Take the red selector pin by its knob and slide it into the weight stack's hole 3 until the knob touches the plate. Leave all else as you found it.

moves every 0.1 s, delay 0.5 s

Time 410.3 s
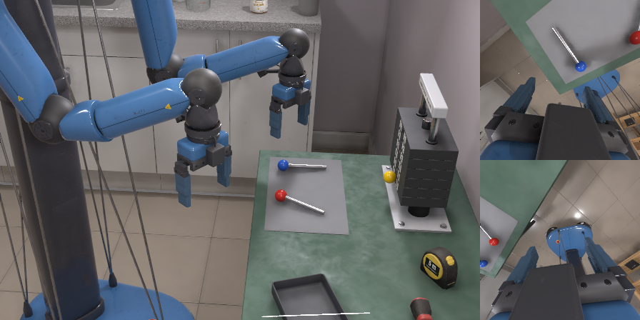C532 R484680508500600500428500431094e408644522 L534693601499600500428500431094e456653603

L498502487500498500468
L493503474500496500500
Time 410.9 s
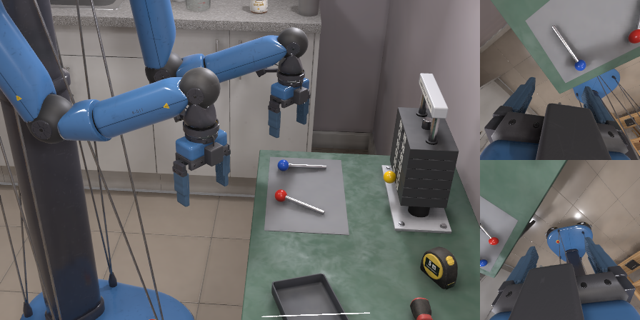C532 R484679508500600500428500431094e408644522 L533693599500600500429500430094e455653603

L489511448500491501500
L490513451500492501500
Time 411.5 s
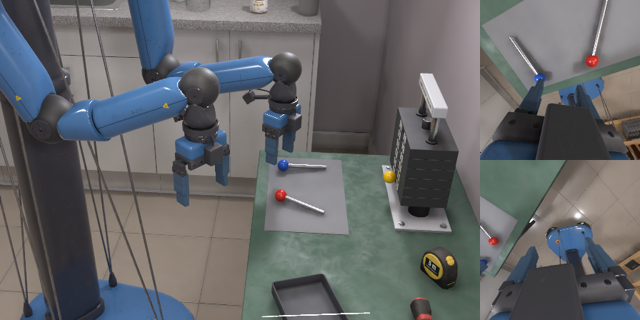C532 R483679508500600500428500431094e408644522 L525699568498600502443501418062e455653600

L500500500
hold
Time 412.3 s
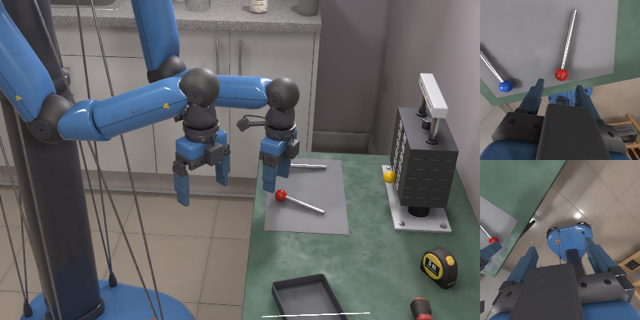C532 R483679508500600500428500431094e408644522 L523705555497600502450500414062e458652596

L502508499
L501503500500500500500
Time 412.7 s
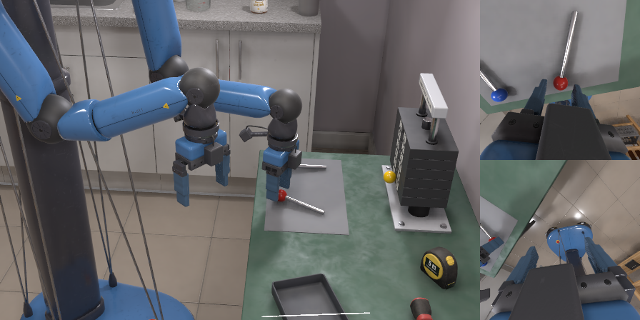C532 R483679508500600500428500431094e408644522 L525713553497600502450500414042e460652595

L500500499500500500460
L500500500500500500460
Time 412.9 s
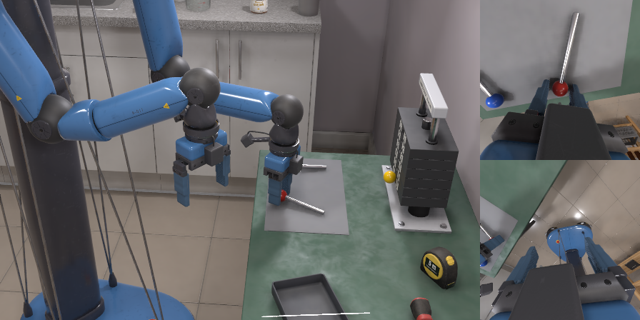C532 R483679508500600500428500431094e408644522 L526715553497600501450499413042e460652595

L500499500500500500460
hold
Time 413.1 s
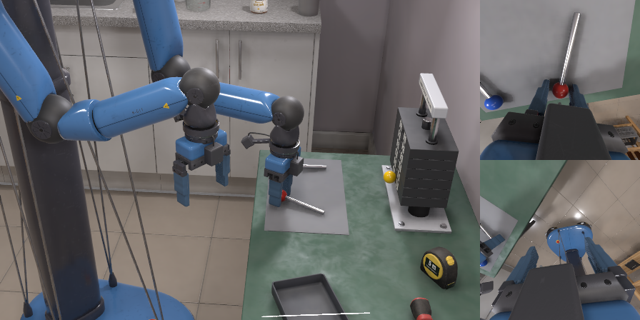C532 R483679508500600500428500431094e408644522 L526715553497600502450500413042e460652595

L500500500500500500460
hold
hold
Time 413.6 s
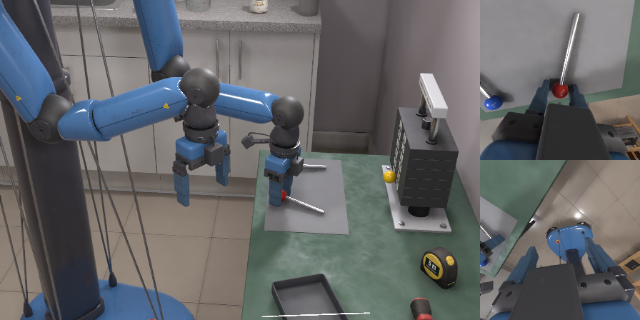C532 R483679508500600500428500431094e408644522 L526715553497600502450500413032e461652595

L504479502500498499500
L510468504500493499500
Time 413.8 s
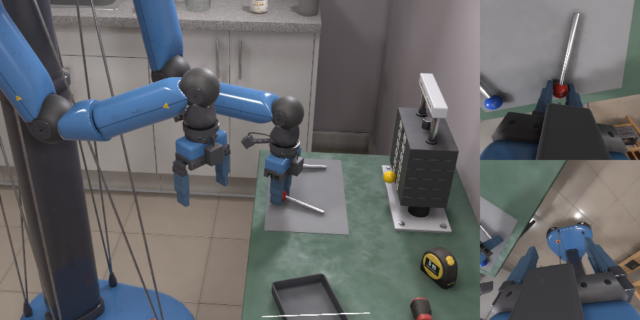C532 R483679508500600500428500431094e408644522 L526715553497600502450500413028e461652595

L517461507499489498500
L523460508499488498500
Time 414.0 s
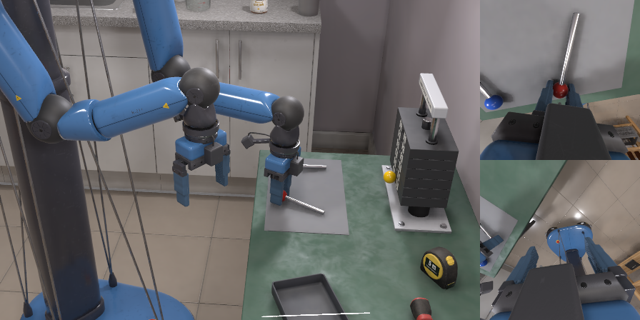C532 R483679508500600500428500431094e408644522 L526715553497600502450500413028e461652595

L527463509500487498500
L531466509500487497500
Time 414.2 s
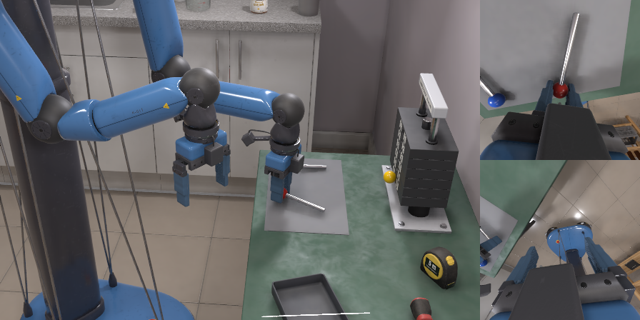C532 R483679508500600500428500431094e408644522 L527710553497600501451500413028e461652595

L535469509500487497500
L539474508499487498500
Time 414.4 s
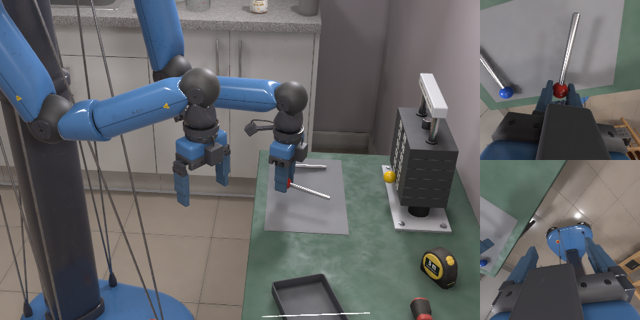C532 R483679508500600500428500431094e408644522 L531702555499600500459500409028e463651594

L539479506499488498500
L532487503500492498500
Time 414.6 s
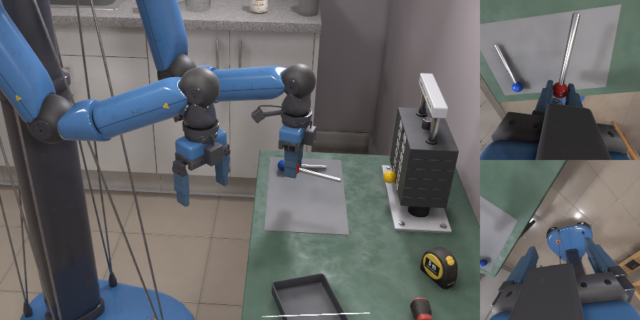C532 R483679508500600500428500431094e408644522 L536693557500600500468500405028e467650593

L523494501500496498500
L512497500
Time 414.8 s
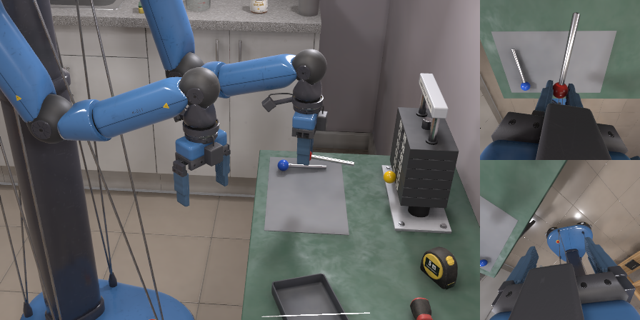C532 R483679508500600500428500431094e408644522 L544686559502600500478500403028e473648591

hold
hold
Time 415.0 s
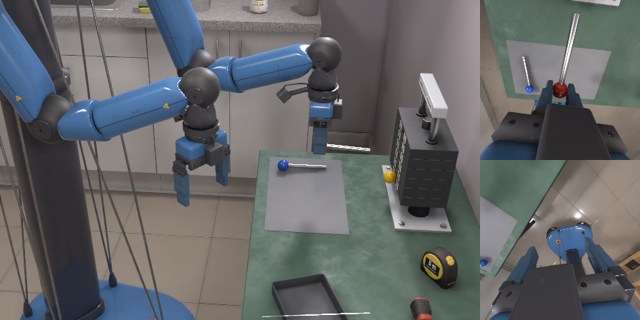C532 R483679508500600500428500431094e408644522 L553682560503600499487500401028e480645590

hold
hold
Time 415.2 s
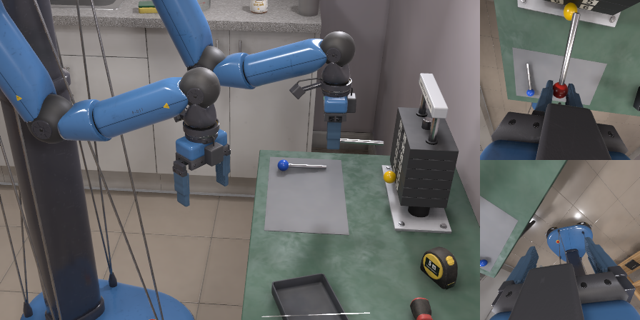C532 R483679508500600500428500431094e408644522 L559681560504600500491500400028e484644589

hold
L505505499
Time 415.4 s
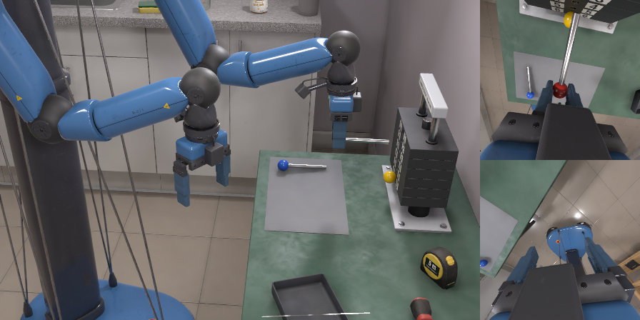C532 R483679508500600500428500431094e408644522 L560680560505600499491500400028e485643589

L509510499500499500500
L510512499
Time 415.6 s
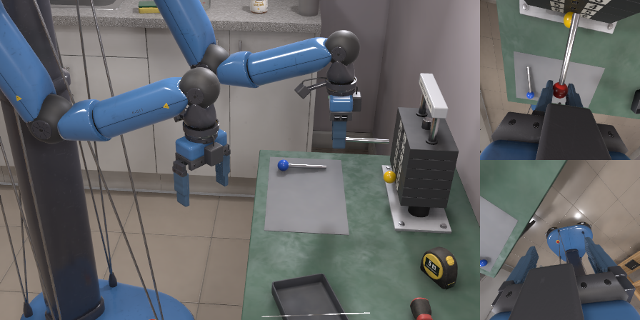C532 R483679508500600500428500431094e408644522 L559680560505600499491500400028e485643589

L510511499
L510506499
L509501499
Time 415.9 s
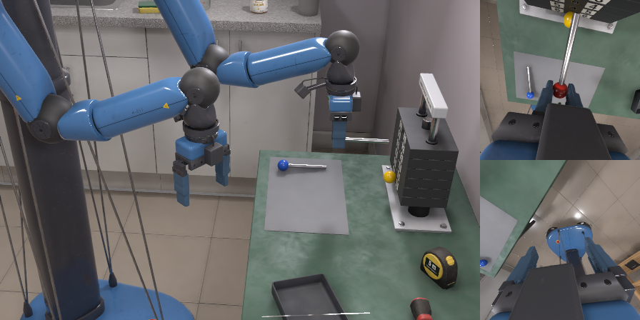C532 R483679508500600500428500431094e408644522 L560681560505600499491500400028e485643589

L508499499
L507499500
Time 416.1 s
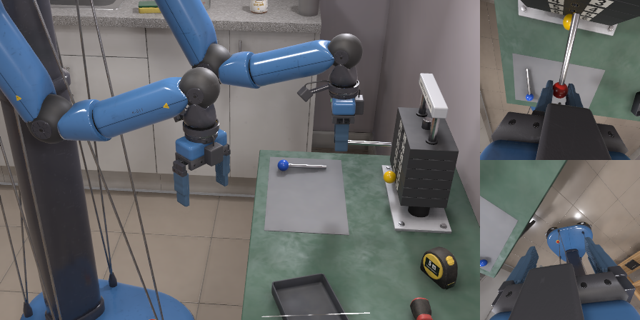C532 R483679508500600500428500431094e408644522 L562683560504600500492500400028e487642588

L505499500
hold
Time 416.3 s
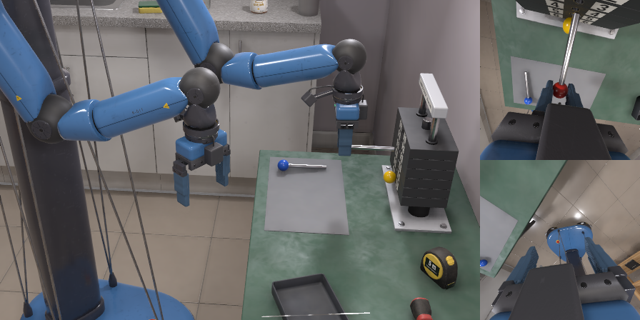C532 R483679508500600500428500431094e408644522 L564686560504600500492500400028e489641588

hold
L499499500
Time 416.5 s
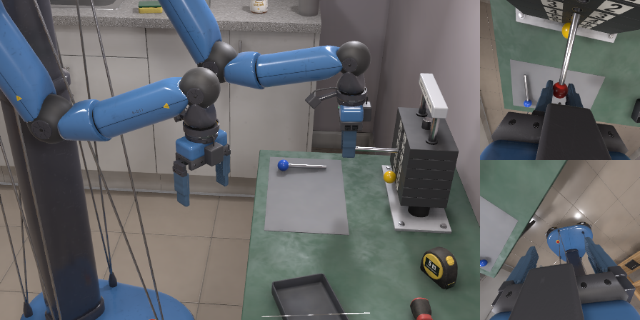C532 R483679508500600500428500431094e408644522 L566686560505600500492500400028e490640587

hold
hold
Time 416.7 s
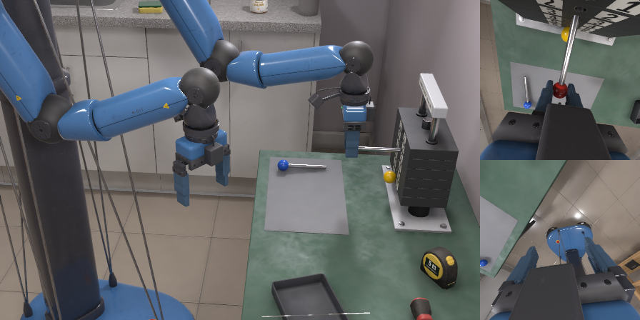C532 R483679508500600500428500431094e408644522 L568686560505600500492500400028e491640587

L499499500
hold
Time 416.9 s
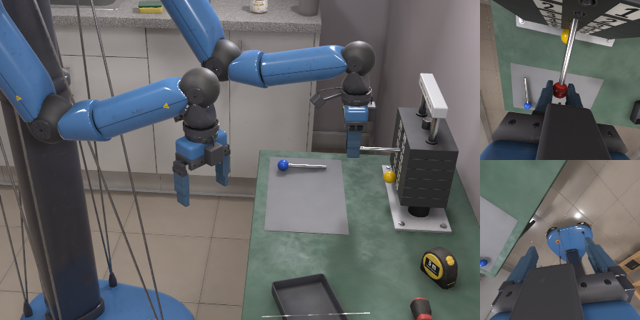C532 R483679508500600500428500431094e408644522 L568686560505600500492500400028e491640587

L499499500
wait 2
L508499499
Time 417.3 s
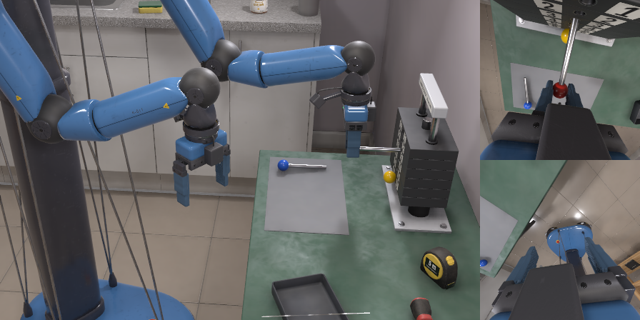C532 R483679508500600500428500431094e408644522 L568686560505600500492500400028e491640587

L517499498
L525499498
L531499498500500499500
L533499497
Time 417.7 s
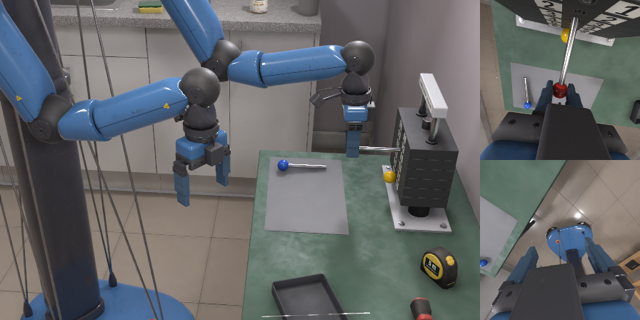C532 R483679508500600500428500431094e408644522 L568686560505600500492500400028e491640587

L532499497
L526499498
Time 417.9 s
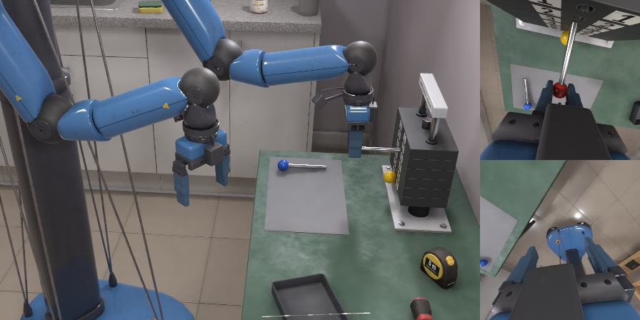C532 R483679508500600500428500431094e408644522 L571686559504600500492500400028e494638586

L519498499
L512498499
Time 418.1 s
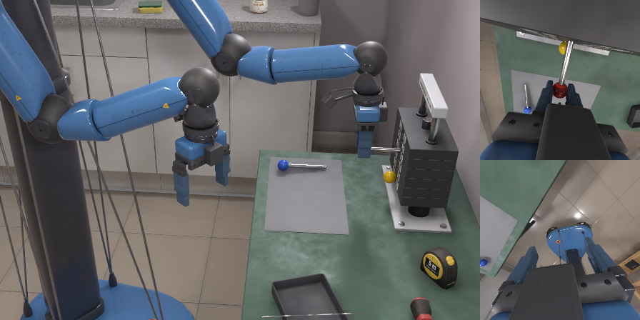C532 R483679508500600500428500431094e408644522 L578686559504600500492500400028e500633585

L507499499
L504499500
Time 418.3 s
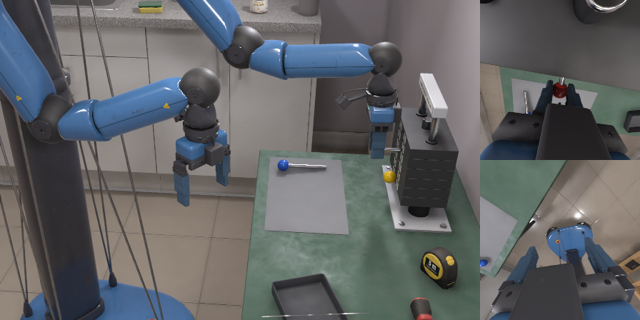C532 R483679508500600500428500431094e408644522 L585686558505600500492500400028e507627584

hold
hold
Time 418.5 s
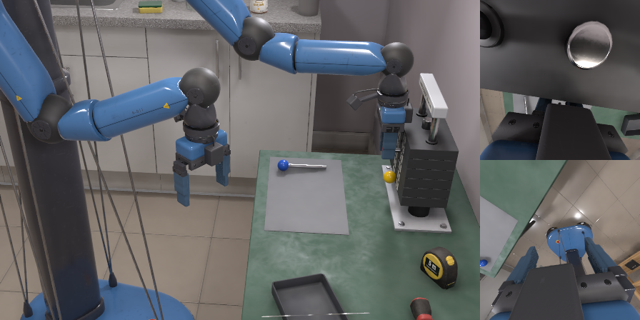C532 R483679508500600500428500431094e408644522 L590686558505600500492500400028e511623583

hold
L501499500500500500516
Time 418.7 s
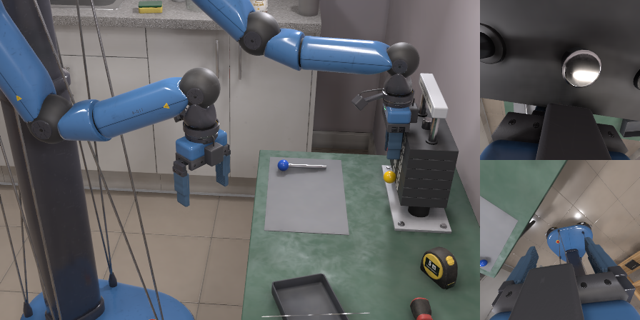C532 R483679508500600500428500431094e408644522 L591686558504600500492500400028e513621582

L500499500500500499520
hold
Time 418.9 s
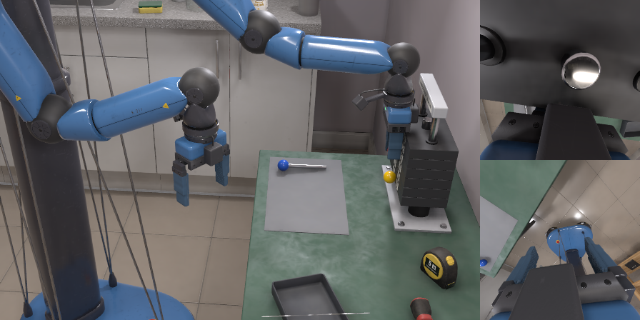C532 R483679508500600500428500431094e408644522 L591686558505600500492500400028e513620582

hold
hold
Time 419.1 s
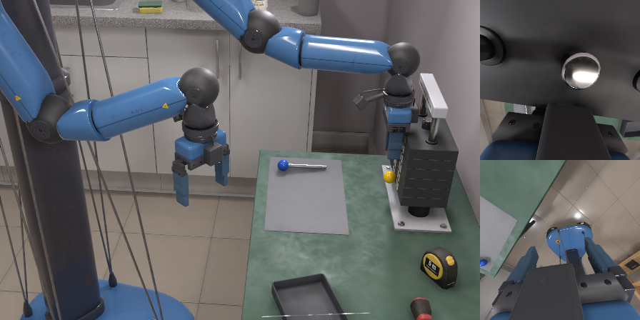C532 R483679508500600500428500431094e408644522 L591686558504600500492500400028e513620582

hold
hold
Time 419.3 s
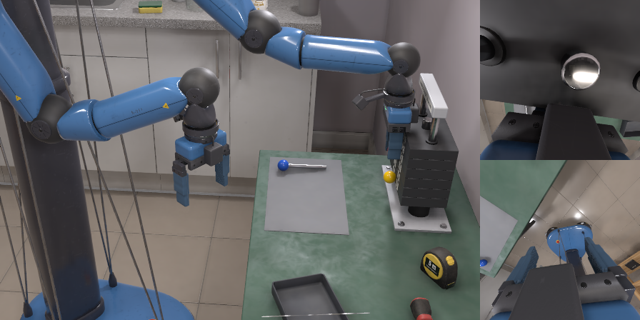C532 R483679508500600500428500431094e408644522 L591686558505600500492500400028e513621582

L498499500500500500540
L489496501500500500540
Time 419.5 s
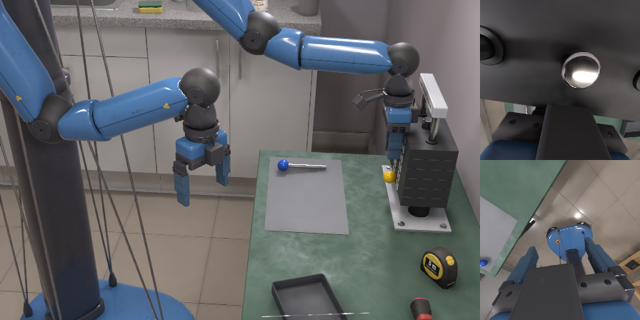C532 R483679508500600500428500431094e408644522 L591686558505600500492500400041e513621582

L478492502500500500532
L465484503
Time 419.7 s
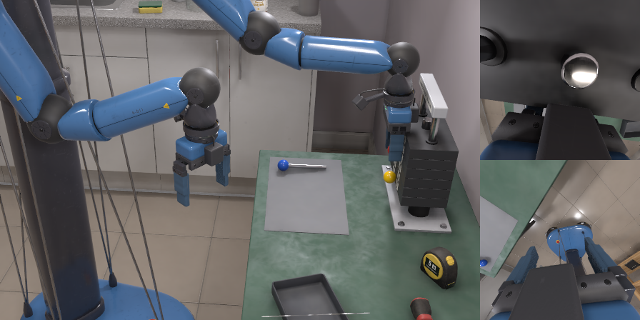C532 R483679508500600500428500431094e408644522 L591686558505600500492500400048e513621582

L458476503
L462476503
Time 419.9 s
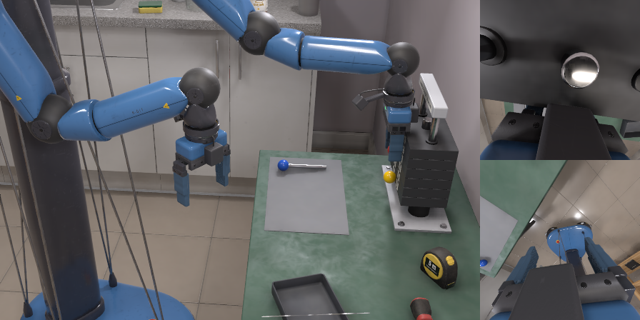C532 R483679508500600500428500431094e408644522 L591686558505600500492500400062e512621582

L472480503
L485489501
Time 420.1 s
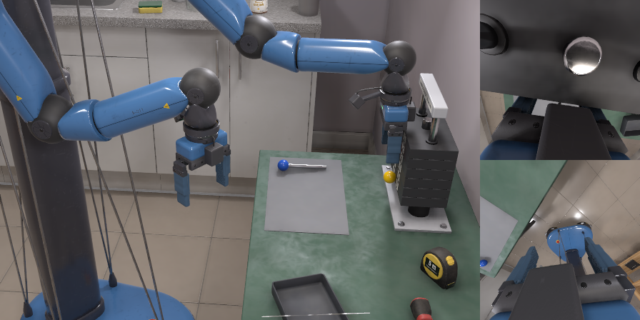C532 R483679508500600500428500431094e408644522 L587684558505600500492500400091e508627583

L496497500
hold
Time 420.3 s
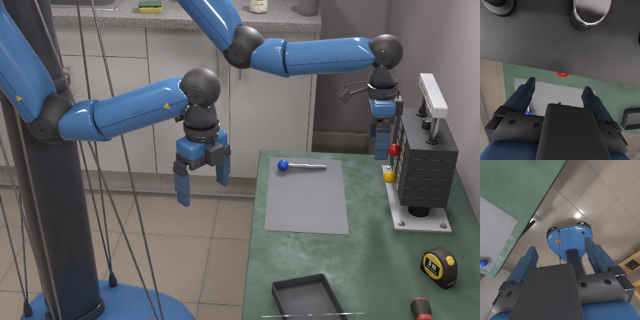C532 R483679508500600500428500431094e408644522 L578679559506600500492500400094e500633585

L500500500500500501500
hold
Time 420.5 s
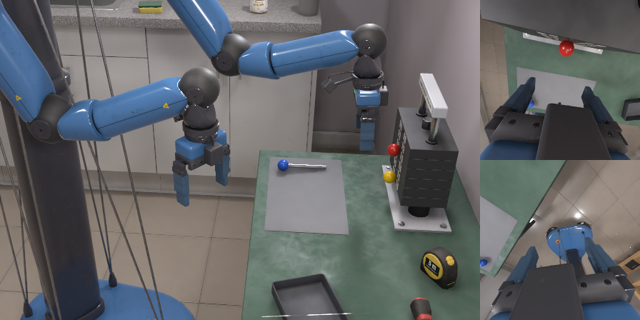C532 R483679508500600500428500431094e408644522 L571674559506600500492500400094e495637586

hold
hold
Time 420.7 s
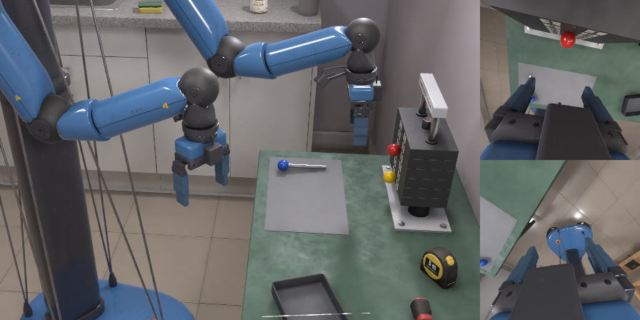C532 R483679508500600500428500431094e408644522 L570673559506600500492500400094e495637586

hold
hold
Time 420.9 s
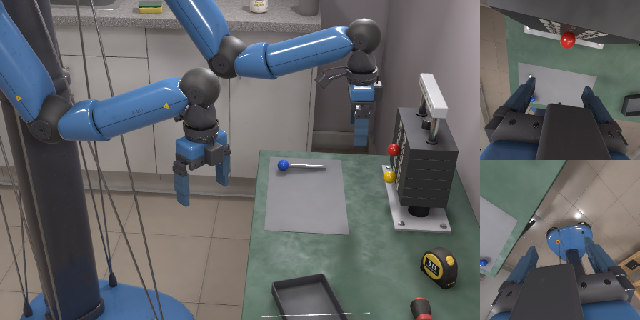C532 R483679508500600500428500431094e408644522 L570673559505600500492500400094e495637586

hold
hold
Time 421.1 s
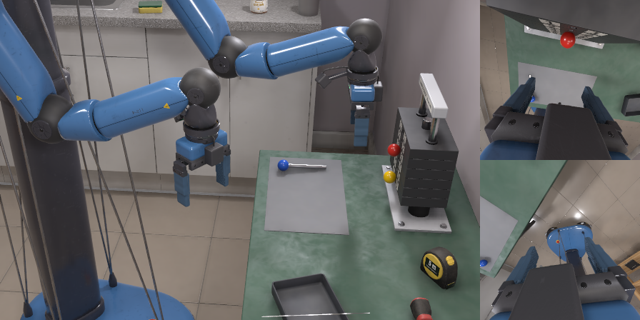C532 R483679508500600500428500431094e408644522 L570673559505600500492500400094e495637586

hold
hold
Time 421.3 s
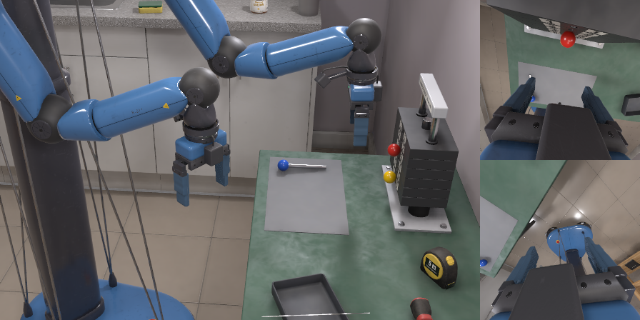C532 R483679508500600500428500431094e408644522 L570673559505600500492500400094e495637586

hold
hold
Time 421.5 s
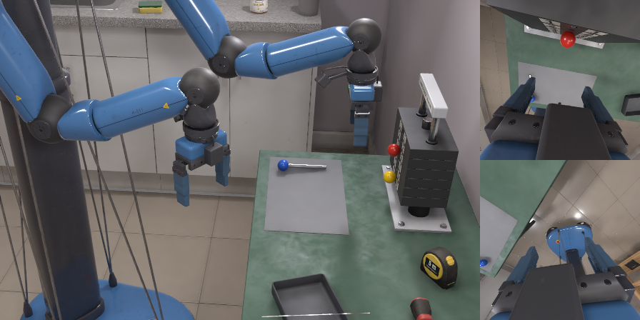C532 R483679508500600500428500431094e408644522 L570673559505600500492500400094e495637586

hold
hold
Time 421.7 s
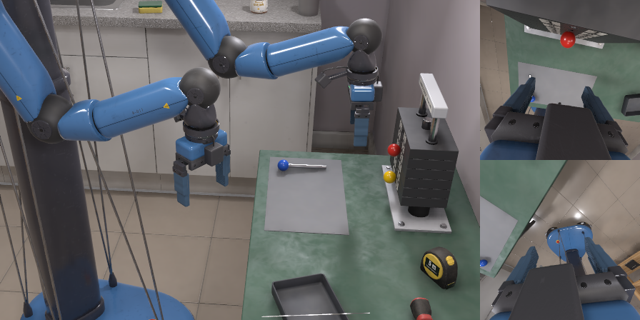C532 R483679508500600500428500431094e408644522 L570673559505600500492500400094e495637586

hold
hold
